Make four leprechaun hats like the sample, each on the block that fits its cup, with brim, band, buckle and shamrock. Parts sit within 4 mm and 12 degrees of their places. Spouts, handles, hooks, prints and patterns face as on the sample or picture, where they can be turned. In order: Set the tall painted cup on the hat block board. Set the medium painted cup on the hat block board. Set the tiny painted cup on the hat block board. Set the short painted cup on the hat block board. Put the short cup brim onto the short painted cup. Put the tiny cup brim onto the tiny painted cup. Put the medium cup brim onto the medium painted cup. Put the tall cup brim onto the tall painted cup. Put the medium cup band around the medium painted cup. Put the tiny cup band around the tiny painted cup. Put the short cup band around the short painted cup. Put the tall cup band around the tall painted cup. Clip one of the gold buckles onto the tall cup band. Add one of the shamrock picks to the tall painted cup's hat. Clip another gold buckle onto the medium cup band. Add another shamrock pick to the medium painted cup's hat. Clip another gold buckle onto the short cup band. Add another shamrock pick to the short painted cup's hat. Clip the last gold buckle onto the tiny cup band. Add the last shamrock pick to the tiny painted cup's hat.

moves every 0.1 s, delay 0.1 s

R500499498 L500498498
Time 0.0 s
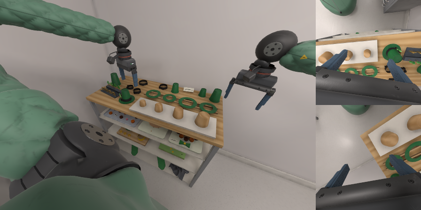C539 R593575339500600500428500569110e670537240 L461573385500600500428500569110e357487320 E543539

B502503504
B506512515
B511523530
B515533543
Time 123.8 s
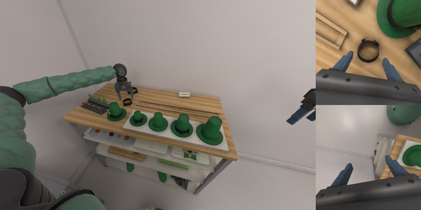C540 R642582316500600500402500482089e695555206 L442623411500600500401500489080e341568333 E514539

hold
L500499500
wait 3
L500505498500500501500
L501512497
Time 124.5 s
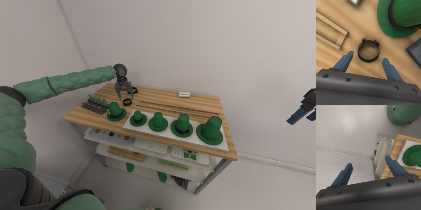C540 R642582316500600500402500482089e695555206 L442623411500600500401500489080e342568333 E514539

L501514497
L499510498
L499505499
L499501499
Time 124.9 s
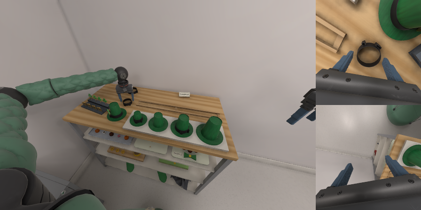C540 R642582316500600500402500482089e695555206 L442628411499600500401499489080e342569334 E514539

hold
L499499499500500500497
L499499499500501500496
L499499499500500500497
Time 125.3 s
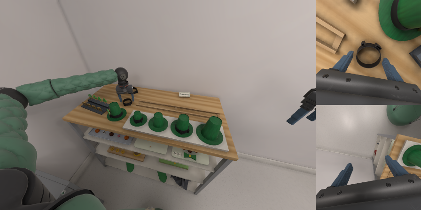C540 R642582316500600500402500482089e695555206 L442629411499600500401499489077e342570334 E514539

L500499499500500500500
L500499499500500500497
hold
L499499499500500500497
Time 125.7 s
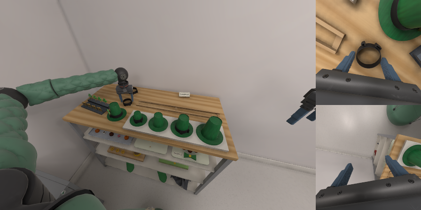C540 R642582316500600500402500482089e695555206 L442629411499600500401499489071e342570334 E514539

hold
L499498499500500500497
hold
hold
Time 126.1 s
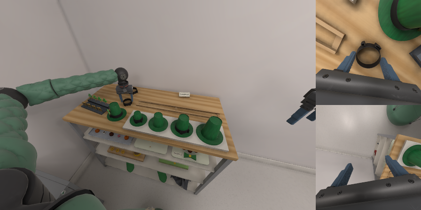C540 R642582316500600500402500482089e695555206 L442629411499600500401499489067e342570334 E514539

L500499500500500500497
hold
hold
L499499499500500500497
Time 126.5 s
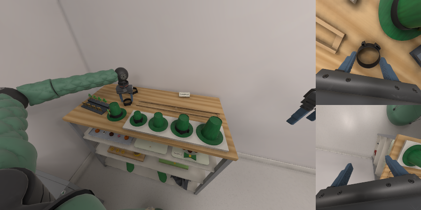C540 R642582316500600500402500482089e695555206 L442629411499600500401499489064e342570334 E514539

hold
hold
L500493498
L502486497e504494505
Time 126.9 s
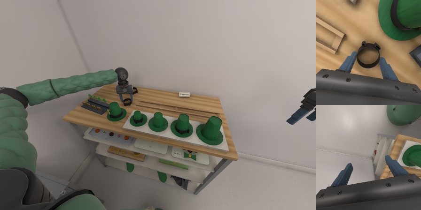C540 R642582316500600500402500482089e695555206 L442629411499600500401499489062e342570334 E514539

L507477492
L514471486
L524469476500499499500
L531469469
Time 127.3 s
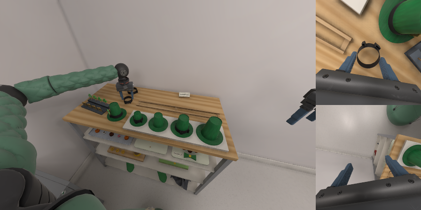C540 R642582316500600500402500482089e696555205 L447620407499600500401499489062e342567334 E514539

L535473465500499500500
L537476464500498501500e518494519
L539480462e519495520
L539481462499499500500e521497521
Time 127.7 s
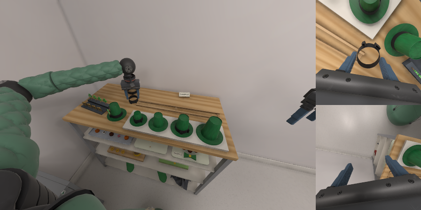C540 R642582317500600500402500482089e695554206 L461609393499600500401499487062e346564339 E514539

L539482461499499499500e524497522
L538484461e527497523
L538485462500498500500e528495524
L540486461
